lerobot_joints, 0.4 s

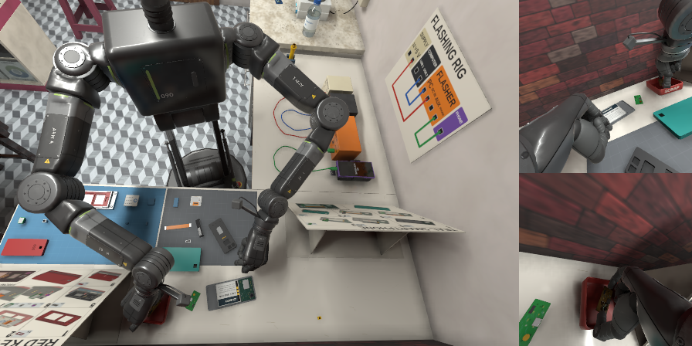R joints 73 26 -82 69 38 -88 98, 616 -232 17, 0 0 -100, 61 -79 0, 29, tips 16 17 107, 16 78 108, 7 44 64, -10 42 58, -22 42 52. L joints 80 35 -103 89 33 -18 81, 580 35 52, 13 -48 -87, -90 30 -30, 0, tips 21 -44 80, 18 -48 124, 6 -43 74, -10 -41 67, -22 -38 60. Torso joints 319. Base. Camera 632 16 825, -38 21 -90, 31 95 9
{"right_j1.pos": 72.7, "right_j2.pos": 25.9, "right_j3.pos": -82.2, "right_j4.pos": 68.8, "right_j5.pos": 37.6, "right_j6.pos": -87.8, "right_j7.pos": 97.8, "right_grip.pos": 30, "right_thumb_x.pos": 16.1, "right_thumb_y.pos": 17.0, "right_thumb_z.pos": 107.1, "right_index_x.pos": 16.4, "right_index_y.pos": 77.9, "right_index_z.pos": 107.7, "right_middle_x.pos": 6.5, "right_middle_y.pos": 44.3, "right_middle_z.pos": 64.4, "right_ring_x.pos": -9.9, "right_ring_y.pos": 41.5, "right_ring_z.pos": 57.7, "right_little_x.pos": -21.7, "right_little_y.pos": 41.6, "right_little_z.pos": 52.4, "left_j1.pos": 80.0, "left_j2.pos": 35.4, "left_j3.pos": -102.8, "left_j4.pos": 88.8, "left_j5.pos": 33.3, "left_j6.pos": -17.8, "left_j7.pos": 80.8, "left_grip.pos": 0, "left_thumb_x.pos": 21.3, "left_thumb_y.pos": -44.3, "left_thumb_z.pos": 80.3, "left_index_x.pos": 17.7, "left_index_y.pos": -47.5, "left_index_z.pos": 124.5, "left_middle_x.pos": 6.3, "left_middle_y.pos": -43.3, "left_middle_z.pos": 74.1, "left_ring_x.pos": -10.4, "left_ring_y.pos": -40.5, "left_ring_z.pos": 66.6, "left_little_x.pos": -22.2, "left_little_y.pos": -38.2, "left_little_z.pos": 59.9, "t1.pos": 319.4, "forward.pos": 0.0, "left.pos": 0.0, "turn_left.pos": 0.0}

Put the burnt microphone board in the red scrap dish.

{"right_j1.pos": 72.7, "right_j2.pos": 25.9, "right_j3.pos": -82.2, "right_j4.pos": 68.9, "right_j5.pos": 37.7, "right_j6.pos": -87.8, "right_j7.pos": 97.8, "right_grip.pos": 33, "right_thumb_x.pos": 15.9, "right_thumb_y.pos": 15.1, "right_thumb_z.pos": 107.0, "right_index_x.pos": 16.1, "right_index_y.pos": 80.0, "right_index_z.pos": 109.7, "right_middle_x.pos": 6.5, "right_middle_y.pos": 43.7, "right_middle_z.pos": 65.0, "right_ring_x.pos": -10.0, "right_ring_y.pos": 41.7, "right_ring_z.pos": 57.6, "right_little_x.pos": -21.3, "right_little_y.pos": 41.1, "right_little_z.pos": 52.6, "left_j1.pos": 80.0, "left_j2.pos": 35.4, "left_j3.pos": -102.8, "left_j4.pos": 88.8, "left_j5.pos": 33.3, "left_j6.pos": -17.8, "left_j7.pos": 80.8, "left_grip.pos": 0, "left_thumb_x.pos": 22.0, "left_thumb_y.pos": -44.9, "left_thumb_z.pos": 81.0, "left_index_x.pos": 17.3, "left_index_y.pos": -48.1, "left_index_z.pos": 124.2, "left_middle_x.pos": 6.3, "left_middle_y.pos": -43.3, "left_middle_z.pos": 74.0, "left_ring_x.pos": -10.4, "left_ring_y.pos": -40.3, "left_ring_z.pos": 67.2, "left_little_x.pos": -22.1, "left_little_y.pos": -38.2, "left_little_z.pos": 59.8, "t1.pos": 319.4, "forward.pos": 0.0, "left.pos": 0.1, "turn_left.pos": 0.0}
